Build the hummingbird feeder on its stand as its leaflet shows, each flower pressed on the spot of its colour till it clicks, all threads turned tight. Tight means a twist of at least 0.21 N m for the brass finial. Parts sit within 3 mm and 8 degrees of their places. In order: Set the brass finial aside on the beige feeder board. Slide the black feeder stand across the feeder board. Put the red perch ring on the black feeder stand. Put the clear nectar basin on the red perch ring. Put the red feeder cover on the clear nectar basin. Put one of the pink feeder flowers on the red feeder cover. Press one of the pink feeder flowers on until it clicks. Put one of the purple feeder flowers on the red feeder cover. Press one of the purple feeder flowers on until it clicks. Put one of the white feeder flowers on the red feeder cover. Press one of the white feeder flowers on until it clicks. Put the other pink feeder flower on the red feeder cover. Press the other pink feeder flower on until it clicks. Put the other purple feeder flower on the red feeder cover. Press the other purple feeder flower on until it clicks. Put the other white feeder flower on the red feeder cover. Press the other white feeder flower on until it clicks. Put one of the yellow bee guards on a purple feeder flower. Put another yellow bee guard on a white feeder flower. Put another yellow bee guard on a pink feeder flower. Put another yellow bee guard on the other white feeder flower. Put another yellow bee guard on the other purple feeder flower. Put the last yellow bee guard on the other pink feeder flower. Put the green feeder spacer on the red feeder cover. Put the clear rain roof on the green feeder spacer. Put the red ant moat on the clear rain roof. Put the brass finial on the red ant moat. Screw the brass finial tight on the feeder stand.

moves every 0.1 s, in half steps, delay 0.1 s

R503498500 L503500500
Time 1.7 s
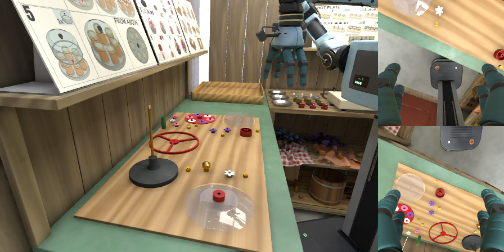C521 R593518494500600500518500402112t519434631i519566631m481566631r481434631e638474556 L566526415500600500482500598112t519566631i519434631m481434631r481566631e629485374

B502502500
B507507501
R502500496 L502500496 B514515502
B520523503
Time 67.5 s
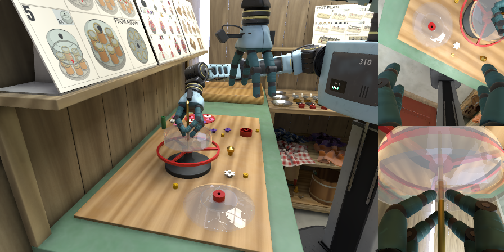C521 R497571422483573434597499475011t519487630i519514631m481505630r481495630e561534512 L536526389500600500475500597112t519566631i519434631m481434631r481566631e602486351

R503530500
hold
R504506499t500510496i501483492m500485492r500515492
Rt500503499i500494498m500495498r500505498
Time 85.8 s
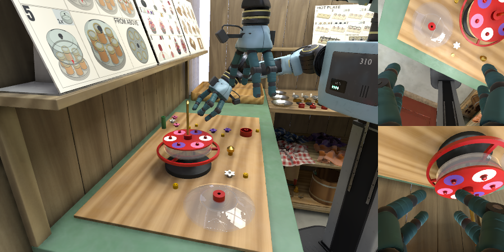C521 R510562448435573480528499404040t519472631i519528631m481528631r481472631e569539527 L536526389500600500475500597112t519566631i519434631m481434631r481566631e602485351

R475508633501496499500
R475510633503496500500
R473512632503496500500
R472516633500496500500
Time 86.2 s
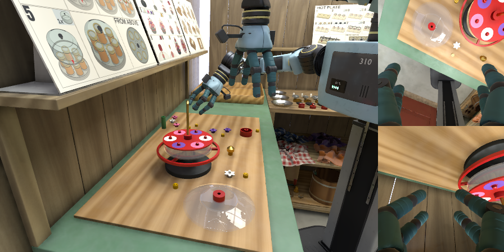C521 R505563471436574478531499405040t519472631i519528631m481528631r481472631e581535543 L536526389500600500475500597112t519566631i519434631m481434631r481566631e602485351

R472518633500496500500
R473522632500496500500
R473524632501496501500
R472526630501496501500
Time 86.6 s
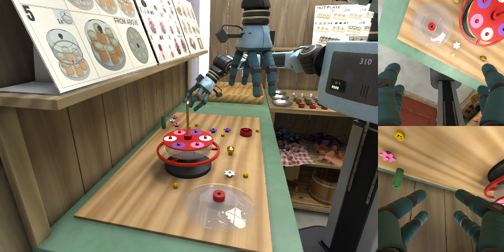C521 R500567493437574476534499406040t519472631i519528631m481528631r481472631e594528553 L536526389500600500475500597112t519566631i519434631m481434631r481566631e602486351

R473528629501496499500
R473532629501496499500
R473534629
R472538627501496501500
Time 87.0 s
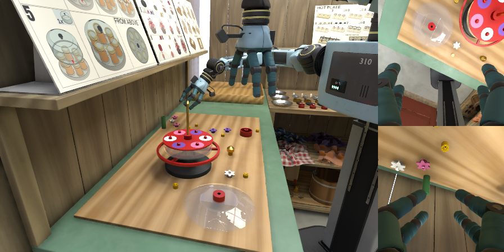C521 R495572514438574475537499407040t519472631i519528631m481528631r481472631e600523556 L536526389500600500475500597112t519566631i519434631m481434631r481566631e602486351

R471538626
R468544623501496501500
R466548617
R465552599503496500500
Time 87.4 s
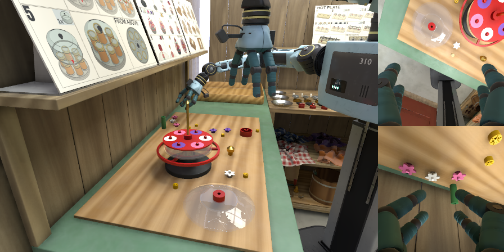C521 R490578533438574473538499408040t519472631i519528631m481528631r481472631e600524556 L536526389500600500475500597112t519566631i519434631m481434631r481566631e602486351

R463552576e446542470
R468546545503498500500
R472536520
R484522503
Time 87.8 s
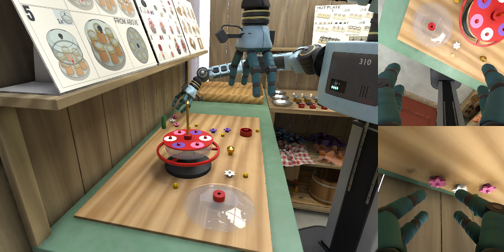C521 R483588548439574472540499409040t519472631i519528631m481528631r481472631e592531552 L536526389500600500475500597112t519566631i519434631m481434631r481566631e602486351

hold
hold
hold
hold
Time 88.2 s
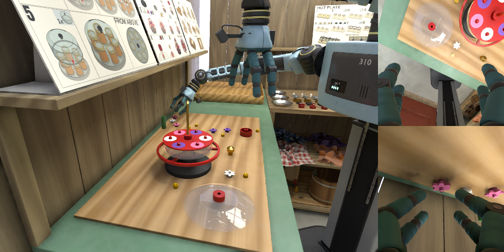C521 R482590548439574473540500408040t519472631i519528631m481528631r481472631e590533550 L536526389500600500475500597112t519566631i519434631m481434631r481566631e602486351

hold
hold
hold
R502496496
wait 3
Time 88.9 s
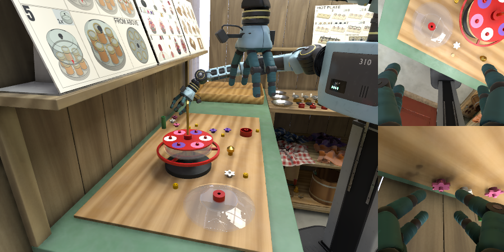C521 R482590548439574473540500408040t519472631i519528631m481528631r481472631e590533550 L536526389500600500475500597112t519566631i519434631m481434631r481566631e602486351

hold
R495508494
R486520491
R479526489
R481524488
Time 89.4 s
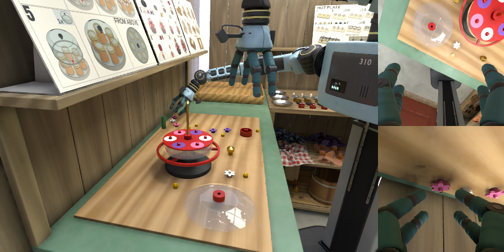C521 R480591548439574473540500409040t519472631i519528631m481528631r481472631e588534549 L536526389500600500475500597112t519566631i519434631m481434631r481566631e602486351

R485520492
R490514492
R496508496
R499502496
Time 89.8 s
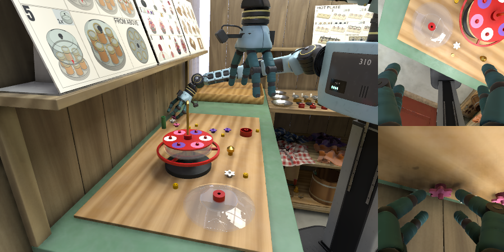C521 R477595546439574473541500409040t519472631i519528631m481528631r481472631e584537545 L536526389500600500475500597112t519566631i519434631m481434631r481566631e602486351

hold
hold
hold
Rt500511500i500488500m500488500r500512500
hold
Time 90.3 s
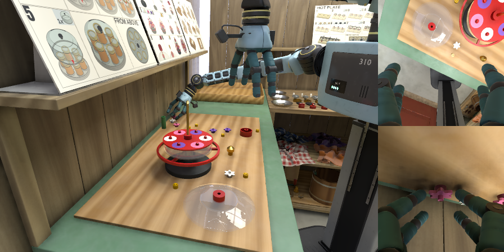C521 R477596546439574473540500408040t519472631i519528631m481528631r481472631e584538544 L536526389500600500475500597112t519566631i519434631m481434631r481566631e602486351

Rt500511500i500488500m500488500r500512500
Rt500500499i500497499m500499499r500501499
Rt500502498i500492496m500497497r500503497
Rt500506497i500486494m500494496r500507496
